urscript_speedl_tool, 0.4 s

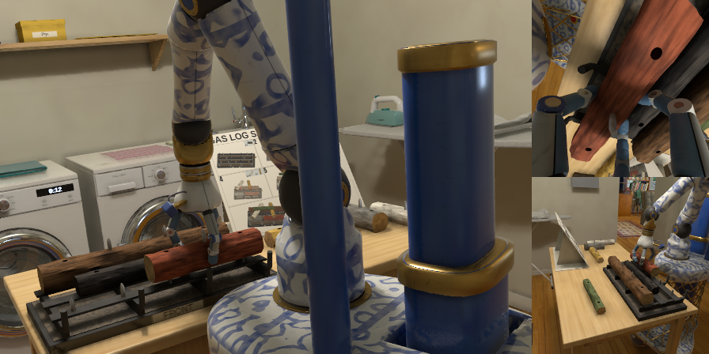R -158 358 1092, -4 100 9, -52 -9 85, 56, tips 0 -43 147, 26 20 145, -25 20 145. Base. Camera 452, -2 20 98, 100 9 0

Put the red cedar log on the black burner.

speedl(in_tool([0.001, -0.003, 0.030, 0.00, 0.00, 0.00]), a=5)
rq_move(181)
set_thumb([0.000, 0.000, 0.000])
set_index([0.000, 0.000, 0.000])
set_middle([0.000, 0.000, 0.000])
set_base([0.000, 0.000, 0.000])
